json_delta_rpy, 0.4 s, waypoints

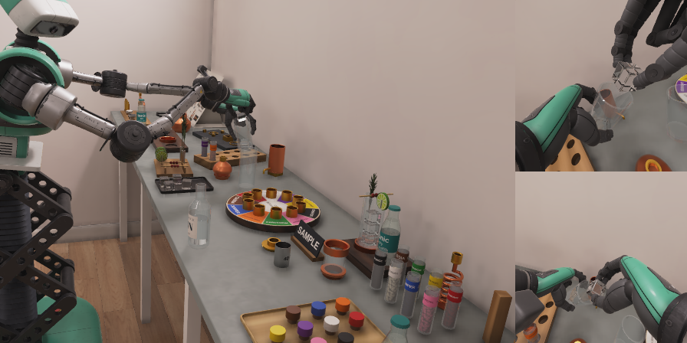R 717 -1 248, 34 51 -79, 93 -7 35, 25, tips 15 26 124, 23 67 125, 6 66 125, -10 43 56, -22 41 51. L 756 63 154, 26 -37 -89, -94 10 -32, 53, tips 14 -13 124, 23 -81 125, 6 -81 126, -10 -43 56, -22 -42 51. Base. Camera 140 -1578 568, 37 88 -30, 93 -36 7

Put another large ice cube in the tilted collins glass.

{"right": {"position": {"x": 2.5, "y": 2.9, "z": -4.3}, "rotation": {"roll": 0.3, "pitch": -0.6, "yaw": 0.0}, "grip": 0.11, "thumb": {"thumb_x": 0.3, "thumb_y": 15.0, "thumb_z": -4.0}, "index": {"index_x": -0.7, "index_y": -6.1, "index_z": -1.4}, "middle": {"middle_x": -0.7, "middle_y": -8.3, "middle_z": -3.2}, "ring": {"ring_x": -0.5, "ring_y": -0.5, "ring_z": 0.1}, "little": {"little_x": 0.6, "little_y": -0.4, "little_z": 0.4}}, "left": {"position": {"x": -0.5, "y": 0.0, "z": 1.2}, "rotation": {"roll": 0.0, "pitch": -0.1, "yaw": 0.0}, "grip": 0.40, "thumb": {"thumb_x": 2.2, "thumb_y": -31.9, "thumb_z": -7.0}, "index": {"index_x": -0.4, "index_y": 15.1, "index_z": -2.1}, "middle": {"middle_x": 0.0, "middle_y": 15.3, "middle_z": -3.4}, "ring": {"ring_x": -0.5, "ring_y": 0.5, "ring_z": 0.6}, "little": {"little_x": 0.4, "little_y": 0.0, "little_z": 0.0}}, "base": {"forward": 0.0, "left": -0.2, "turn_left": 0.0}}
